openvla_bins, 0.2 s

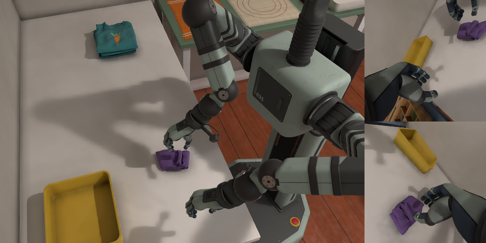R -11 86 1102, 0 64 77, -99 12 -10, 31, tips 13 18 104, 17 61 105, 3 61 105, -11 61 102. L 58 241 926, -1 64 76, 99 12 -9, 31, tips 12 -18 104, 18 -61 105, 3 -61 106, -11 -61 102. Base. Camera 1001, 0 -64 -76

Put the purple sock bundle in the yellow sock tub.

123 123 128 128 118 116 98 128 128 128 128 128 128 128 128 128 128 128 128 128 128 128 128 128 128 99 128 128 128 128 128 128 128 128 128 128 128 128 128 128 128
